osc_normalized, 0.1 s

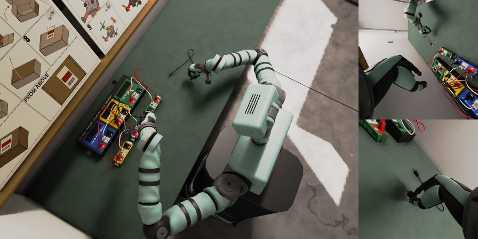R 468 -268 39, 0 0 -100, 100 -1 0, 1, tips 17 30 104, 17 48 105, 5 37 53. L 516 160 292, 64 0 -77, 0 100 0, 10, tips 12 -24 104, 12 -56 106, 6 -37 62. Base. Camera 262 490 1333, 11 -36 -93, -88 -47 8

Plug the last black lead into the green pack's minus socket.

[0.000, 0.000, 0.000, 0.000, 0.000, 0.000, 1.00, 0.000, 0.000, 0.000, 0.000, 0.000, 0.000, 0.000, 0.000, 0.000, 0.000, 0.000, 0.000, 0.000, 0.000, 0.000, 0.76, 0.000, 0.000, 0.000, 0.000, 0.000, 0.000, 0.000, 0.000, 0.000, 0.000, 0.000, 0.000]
